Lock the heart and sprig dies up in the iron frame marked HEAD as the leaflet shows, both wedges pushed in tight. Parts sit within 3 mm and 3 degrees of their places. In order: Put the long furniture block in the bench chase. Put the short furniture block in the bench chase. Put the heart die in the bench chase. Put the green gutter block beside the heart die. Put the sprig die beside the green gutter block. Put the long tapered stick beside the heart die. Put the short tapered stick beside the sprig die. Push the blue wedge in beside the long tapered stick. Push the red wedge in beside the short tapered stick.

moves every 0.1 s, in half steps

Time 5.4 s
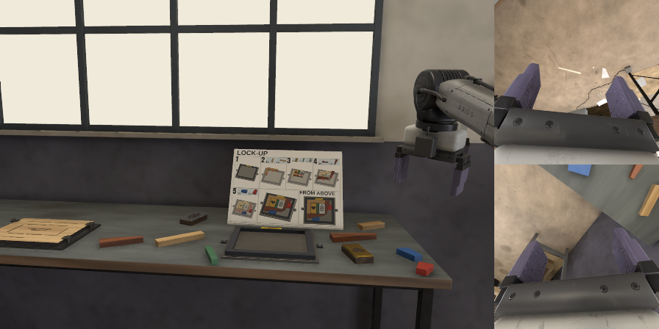C508 R644531528492600495439499579094e713514569 L589530433500599513570509429094e601510350

hold
R500496500e500496500 L500496500
R500484500e500484500 L500484500e500484500
R500468500e500468500 L500468500e500468500
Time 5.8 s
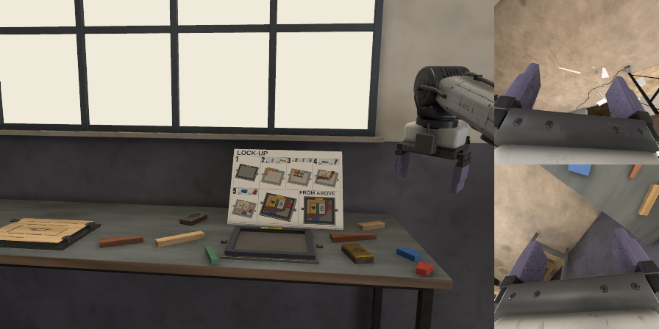C508 R644528528492600495439499579094e713513569 L589528433500599513570509429094e601508350

R500454500e494464501 L500454500e500456500
R500446500e486470502 L500446500e502450501
R498452499e489470501 L500452500e502454501
R500462500e496468502 L500462500e500462500
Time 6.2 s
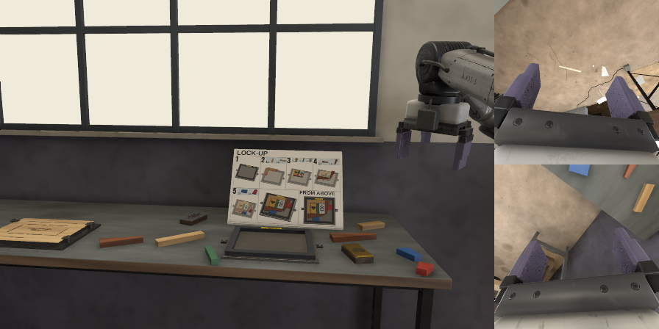C508 R644519528492600495439499579094e711506569 L589518433500599513570510429094e601498350

R500462500e499464502 L500462500e500464500
R500458500e500458500 L500458500e500458500
R500460500e500458500 L500460500e500458500
R500460500e500458500 L500460500e500460500
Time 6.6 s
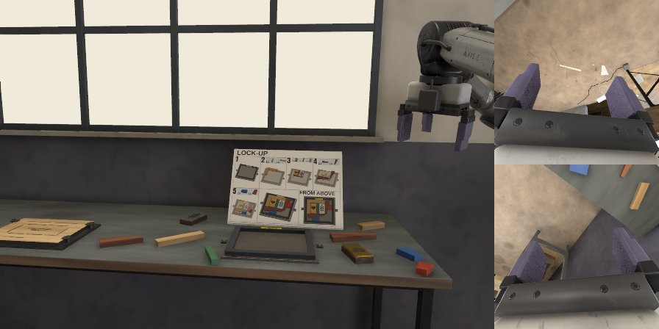C508 R644509528492600495439499579094e711498569 L589509433500599513570509429094e601490351

R500462500e506452499 L500462500e500462500
R500470500e514442498 L500470500e498466499
R500486500e514458498 Le500482497
hold
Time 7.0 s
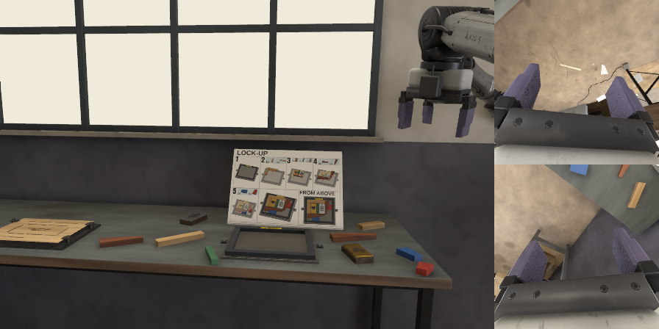C508 R643505528493600495439499579094e713487569 L589504433500599513570509430094e601483350

hold
hold
hold
hold
B502500497
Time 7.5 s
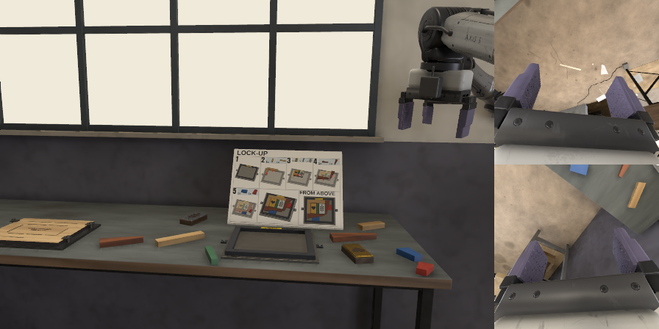C508 R644505528492600495439499579094e713487569 L589504433500599513570509429094e601484350

B506500490
B512500482
B517500474
L497498500 B522501467
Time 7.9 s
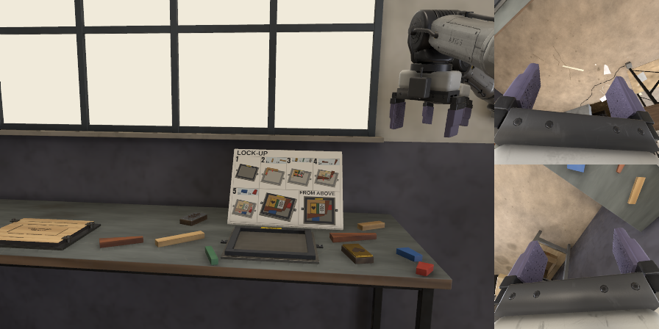C508 R645505531492600496442499582094e716487569 L586504438501599513568509427094e594483356

B527502460
B533502453
B538503446
B543506440
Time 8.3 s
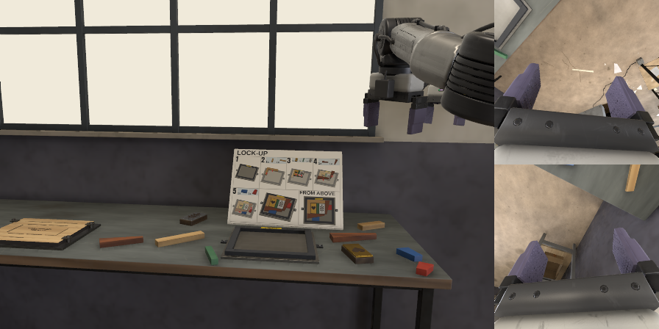C508 R647505540492600497455499589094e723487567 L576504457503599513556509418094e573483373

B547509435
B552512430
B555516426
B558521423
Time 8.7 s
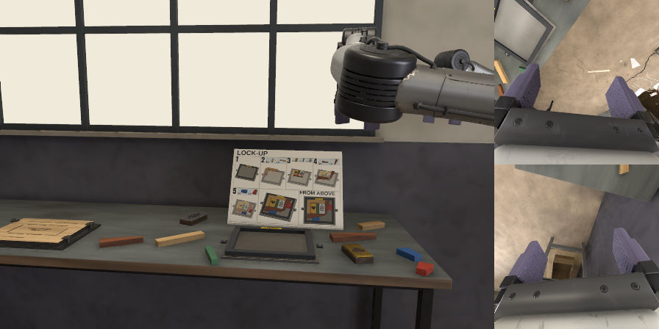C508 R651504549491600499474499597094e731487560 L564504482505599512538509408094e544483400

B560525420
B561529417
B560533416
B559538415
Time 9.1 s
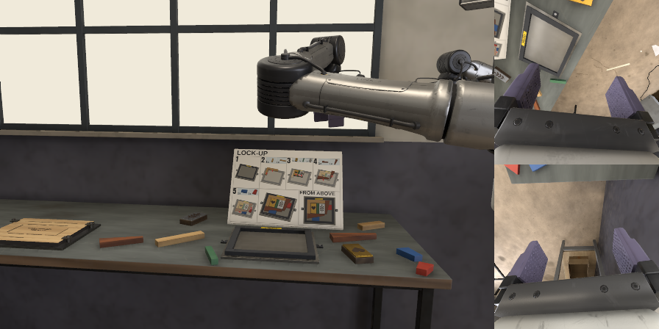C508 R654504553491600501498499600094e735487544 L554504509508599511515509402094e515483434

B557542415
B554544415
B549546417
B544548419
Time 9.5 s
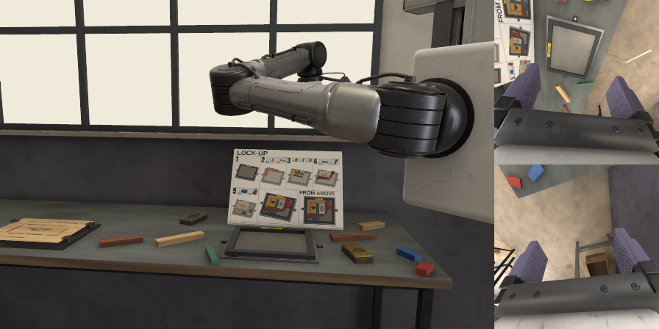C508 R657504549491600503523499597094e732487520 L548504531510599508490509401094e492483469

B539548422
B534547426
B529546430
B524543434
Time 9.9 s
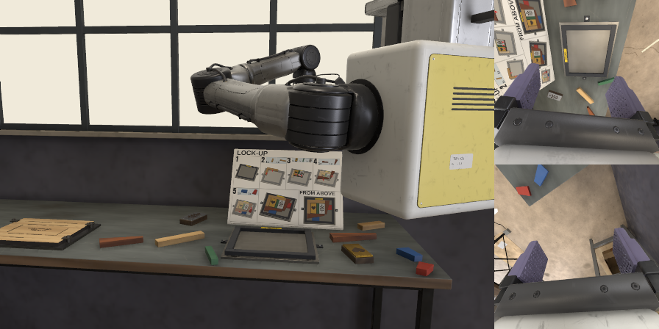C508 R657504538492600505544499590094e725487493 L548504545512599506468509406094e479483497

B520540439
B516536446
B512531452
B509526459
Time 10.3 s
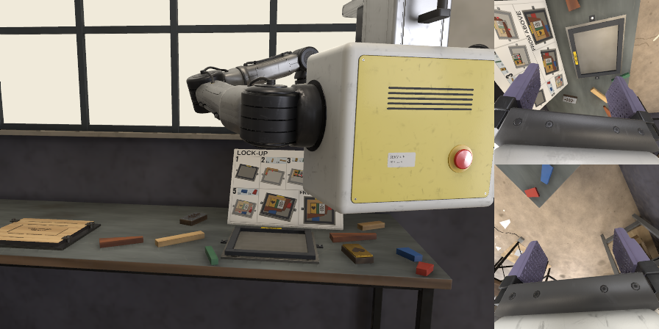C508 R657505526493600506558499581094e716487471 L550504551513599504453509412094e475483515

B506522466
B504517473
B503512481
B502507489
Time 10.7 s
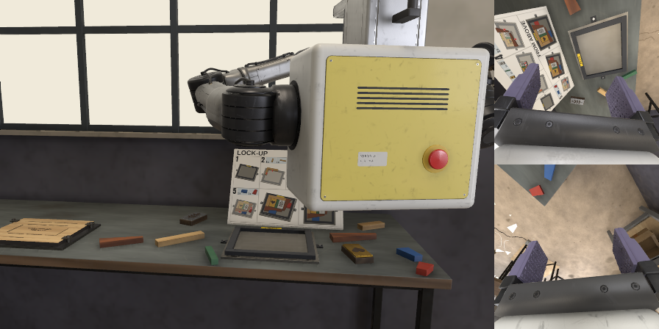C508 R657505519494600507565499576094e711487459 L553504553513599503446509417094e475483524

hold
hold
R489508517503512502460 L475508496498492496460
R479518537504526505460e494578571 L446516494493486492460
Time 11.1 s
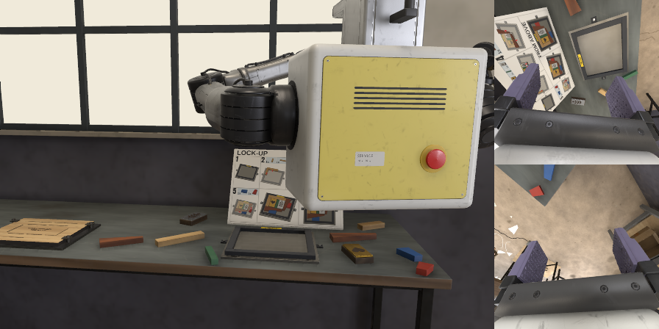C508 R657505519494600507566499575094e711490461 L553504553513599503446510417094e472484524

R468530551505534506460e486582580 L419530493491480488460
R466538554508536506500e484560563 L410542492490478487500
R470544552509536505500e485540546 L410552489490478487460
R470548552509536505460e481536544 L413554491493478487466
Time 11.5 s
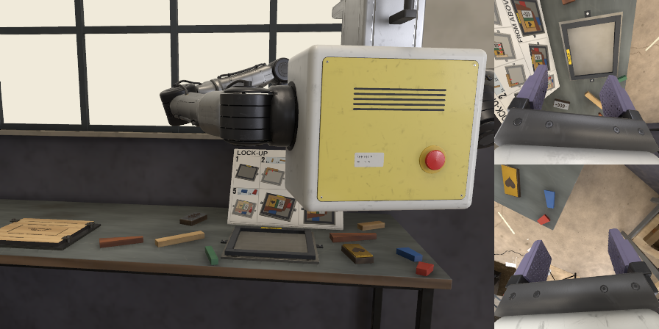C508 R650513531492599514584499553077e708504475 L534513551523597498461508408070e454493516

R469550554509538505461e480538543 L412554493494476485500
R470552552509538505500e480544540 L412558493494476485500
R471550551509536505500 L413560491494476485500
R474552551510536503500 L416560491494478485500
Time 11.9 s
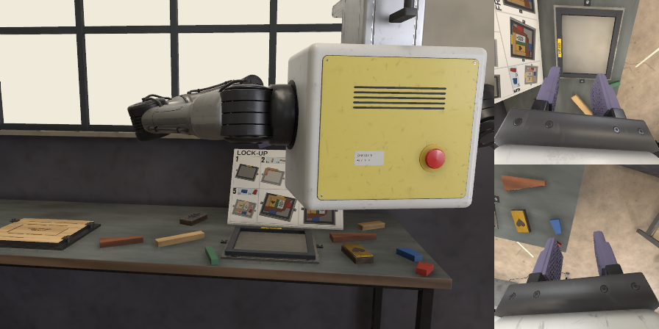C508 R644522541493597522595499531046e703513484 L517523550533595499477507403045e436503503

R474552551512536501500 L415560493495478486500
R472554549510536500500 L415562493495476486500
R472554549510536500500 L416564494497476485500
R475554549510538500500 L418564495498476483500
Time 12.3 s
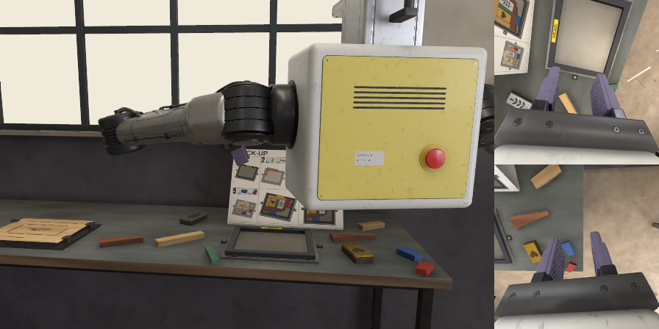C508 R639534552499596530600499505038e697523492 L499536548543590502495505400045e424511486

R476554547510538500500 L418564495499476484500
R476554547510536500500 L419564493499476484500
R475556546511536499500 L419566493499476484500
R475556546510536497500e460532532 L420566496499476484500
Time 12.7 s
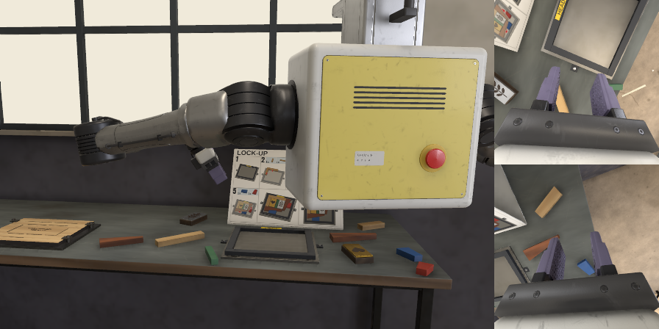C508 R633547563510593536597500474038e688532499 L480552547553584511515504401045e416515470

R476556545508536496500e463520535 L420568496501476486500
R477556546509538495500e465512536 L422568496502476484500
R479558544509538495500e464504538 L422570496502476484500
R477556543509536495500e462498539 L424570497504476485500
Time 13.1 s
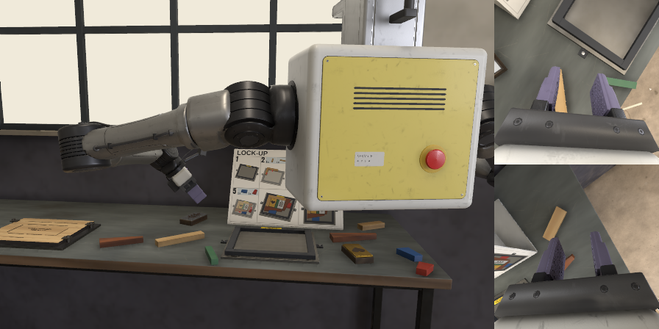C508 R628559573523590537585499448038e680535507 L463567546560577522533502405045e413517458

R478556541509536495500e461496541 L428574498505476486500
R480558540509536495500e454496543 L434574497507476485500
R480560540508536493500e451494543 L447570497507476485500
R479562537506536492500e446494544 L463560499505476486500
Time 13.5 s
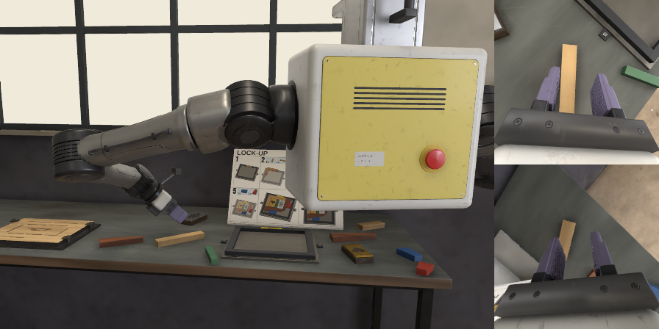C508 R623572582537586534568500427038e670534516 L449582545563569536549501413045e412521453

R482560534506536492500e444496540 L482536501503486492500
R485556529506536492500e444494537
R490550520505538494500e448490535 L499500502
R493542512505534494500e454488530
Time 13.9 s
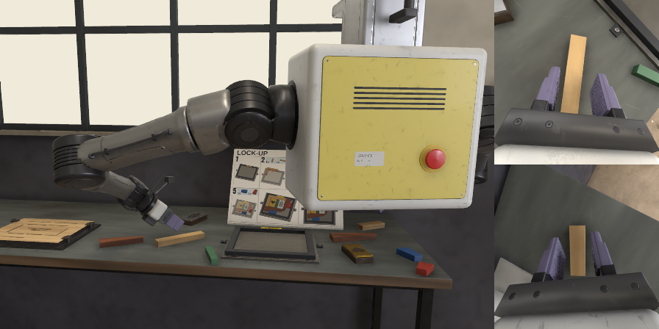C508 R620584588551582526546500411038e658533524 L446587546563566541554500416045e413523452

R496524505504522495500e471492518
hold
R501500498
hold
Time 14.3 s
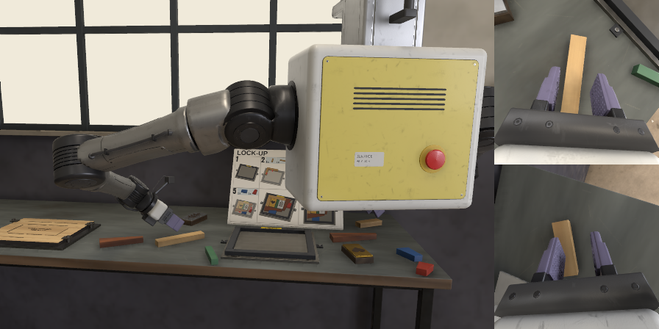C508 R620587589555581522537500407038e655532526 L446587546563566541554500416045e413523452

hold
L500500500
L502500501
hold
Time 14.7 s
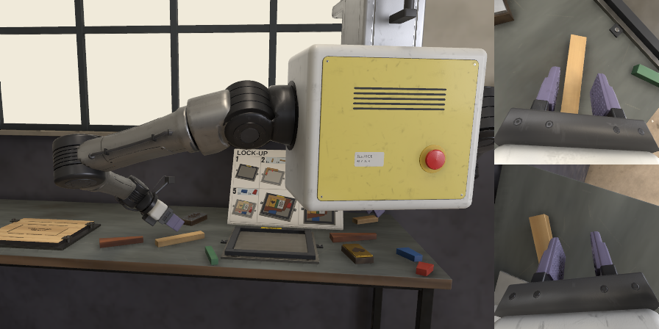C508 R620587589555581522537500407038e655532526 L446587546563566541554500416045e413523452

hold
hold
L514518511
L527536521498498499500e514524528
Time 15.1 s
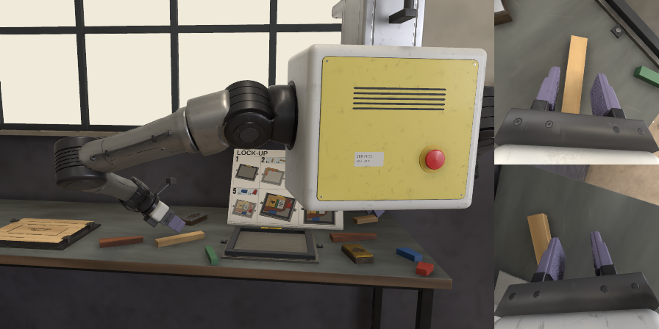C508 R619587588554581522537500407038e655532526 L448589547563566541554500416045e413524453

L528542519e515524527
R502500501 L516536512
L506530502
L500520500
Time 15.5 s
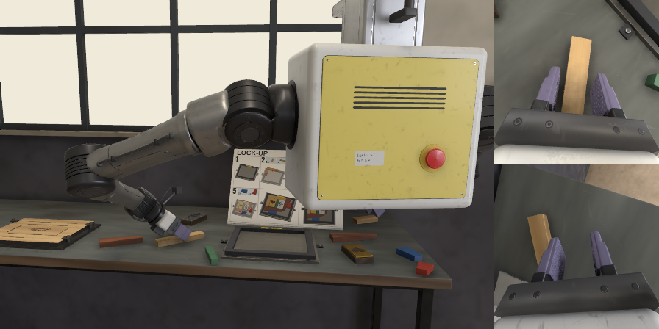C508 R620588589555581522537500407038e655532526 L451597549563566541555499416045e416529457

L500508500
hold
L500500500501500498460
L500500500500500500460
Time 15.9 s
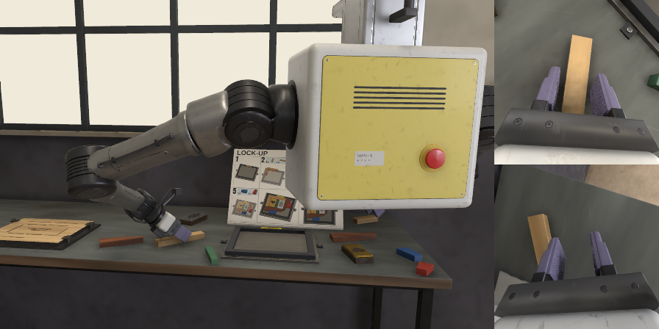C508 R620587589555581522537500407038e655532526 L451597549563566541555499416045e417530458

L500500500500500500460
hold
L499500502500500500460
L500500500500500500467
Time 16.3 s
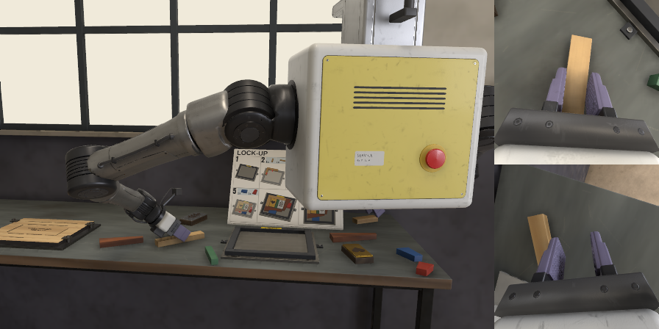C508 R620587589555581522537500407038e655532526 L451597549563566541555499416030e417530458

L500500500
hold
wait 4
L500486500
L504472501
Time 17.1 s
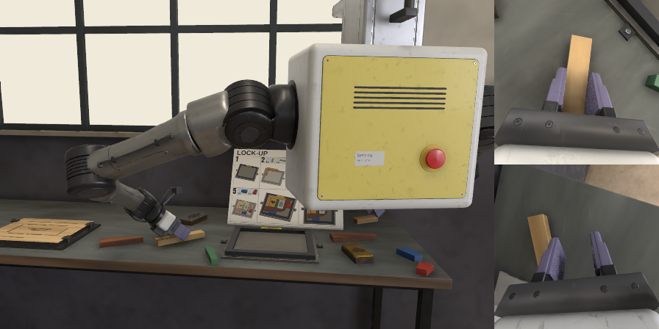C508 R620587589555581522537500407038e655532526 L451595549563566541555499416029e416529457

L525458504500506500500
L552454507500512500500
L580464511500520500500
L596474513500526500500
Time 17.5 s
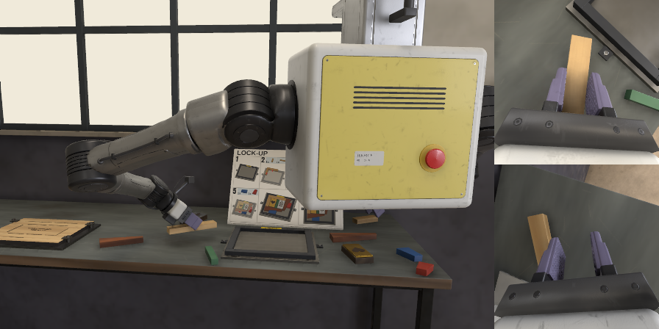C508 R620587589555581522537500407038e655532526 L464587551567566534545500411029e416527460

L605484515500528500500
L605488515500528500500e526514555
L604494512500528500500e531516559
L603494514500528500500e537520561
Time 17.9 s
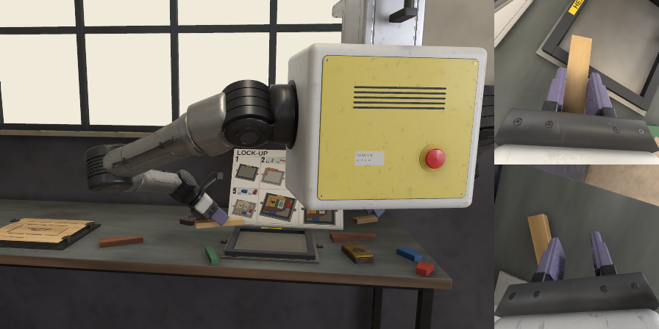C508 R620587589555581522537500407038e655532526 L486585554572566519526500403029e421530471

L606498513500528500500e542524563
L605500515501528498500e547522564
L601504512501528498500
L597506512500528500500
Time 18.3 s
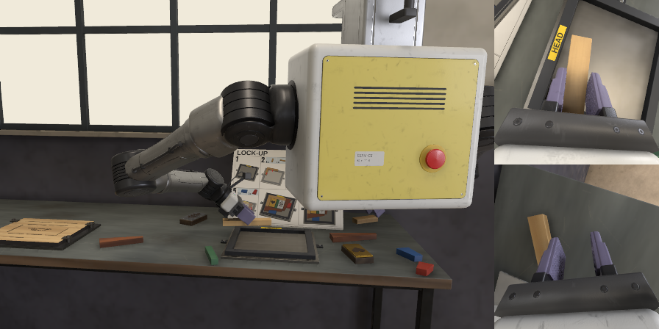C508 R620587589555581522537500407038e655532526 L508585557575566504505500400029e432535485

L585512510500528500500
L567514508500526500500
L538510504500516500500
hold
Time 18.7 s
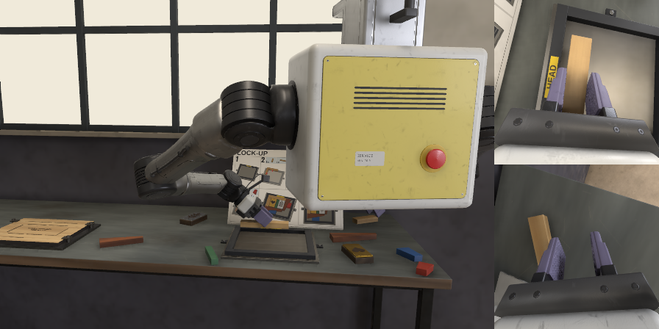C508 R620587589555581522537500407038e655532526 L520588558575566492490500400029e442539494

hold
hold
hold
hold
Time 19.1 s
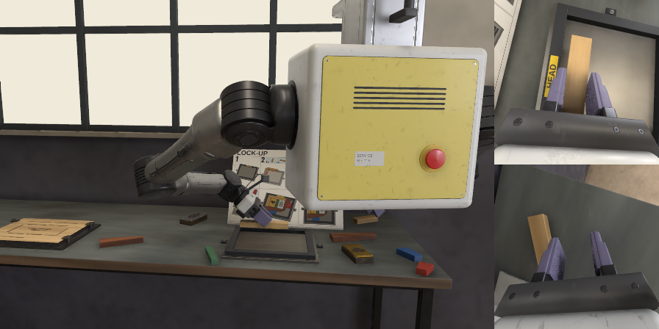C508 R620587589555581522537500407038e655532526 L520588558575566493490500400029e442539494

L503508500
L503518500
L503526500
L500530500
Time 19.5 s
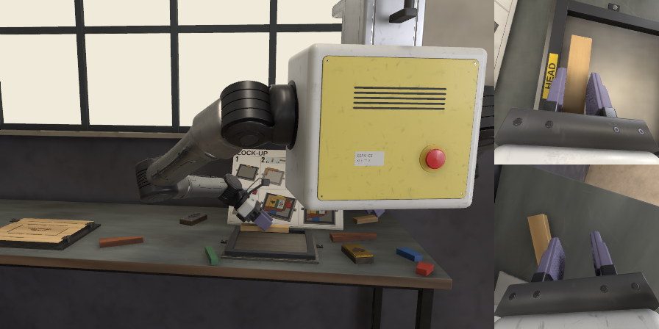C508 R620587589555581522537500407038e655532526 L520592558575566493490500400029e443541494

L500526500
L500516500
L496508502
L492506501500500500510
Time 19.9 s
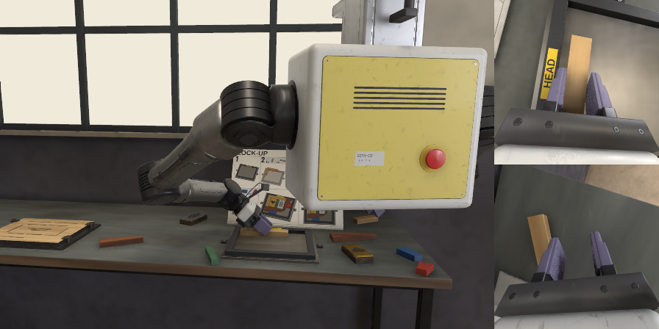C508 R620587589555581522537500407038e655532526 L520595558575566493490500400029e445543494

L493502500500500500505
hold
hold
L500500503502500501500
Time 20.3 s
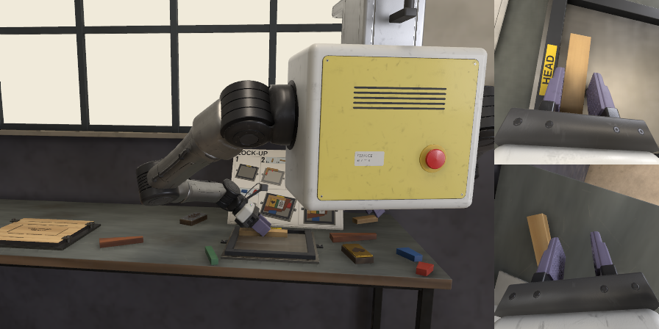C508 R620588588555581522537500407038e655532526 L519595558575566493490500400034e444543494

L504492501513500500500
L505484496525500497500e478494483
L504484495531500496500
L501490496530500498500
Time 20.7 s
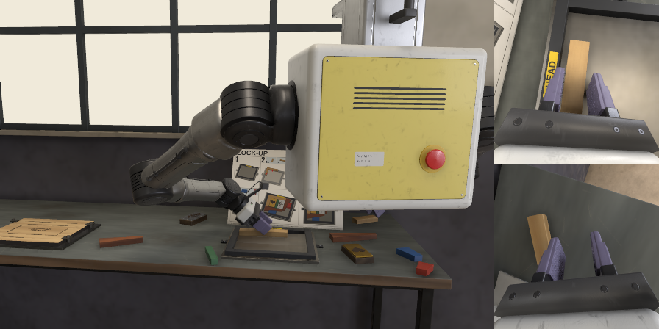C508 R620587589554581522537500407038e655532526 L520593558576565504490518402034e441542491

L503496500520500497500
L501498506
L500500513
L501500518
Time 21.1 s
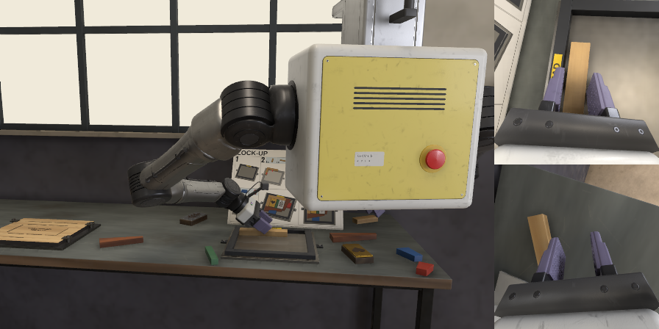C508 R620587589555581522537500407038e655532526 L520592559576564508490524403034e440543489

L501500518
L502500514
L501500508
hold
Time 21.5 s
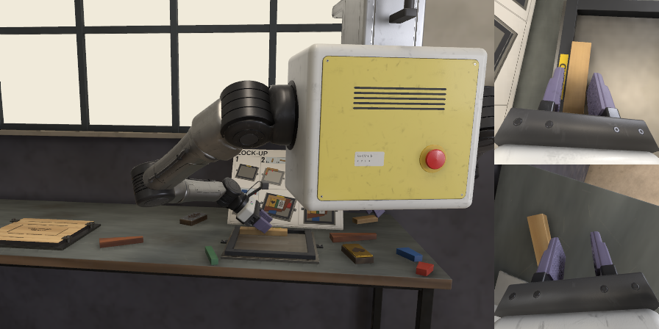C508 R620588588555581522537500407038e655532526 L520592561576564508490523403035e442543491

hold
R500478507497500508500 L500484497
R499460517495498514500 L497466490
R503456542493498520500 L484448485499500502500
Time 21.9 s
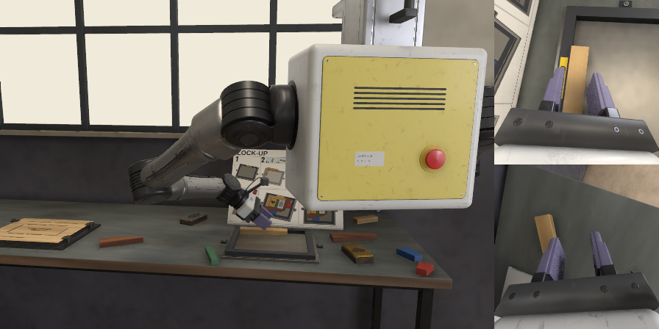C508 R620582591549585520538500408038e656530527 L520588560576564508490523403034e440541491

R504470564490498523500 L466440479497500500536
R503498575490498523500 L445444470494500501500
R502526570490498523500 L426454461492500501500e447462457
R501546548490498523500 L417466454492500501500e445460447
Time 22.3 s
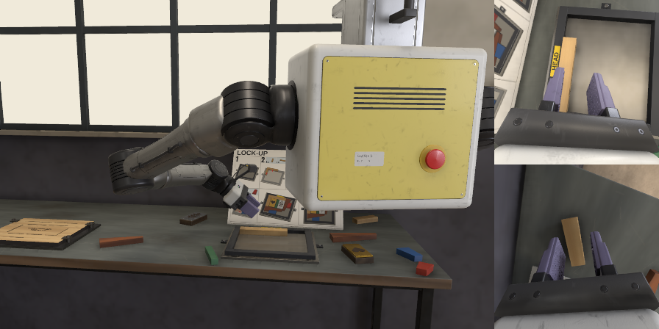C508 R621583606533593513539499408038e649527530 L507577553576565505491519402039e430534484

R499550527491498521500 L421476455493500500500e452466448
R500534510495498514500 L452488471493502500500
R500512503 L483496489
L502500501500500500500
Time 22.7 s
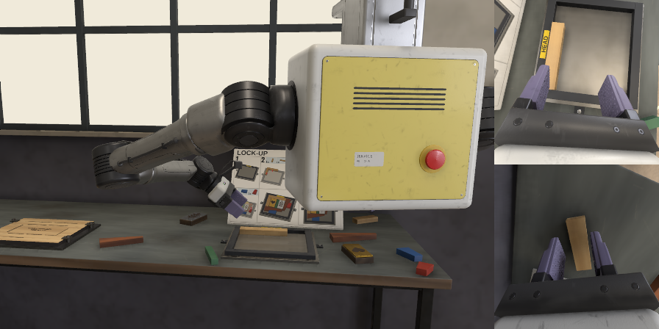C508 R620589608525596510540499408038e645530531 L498574548576565503490515402070e424529477

hold
hold
hold
hold
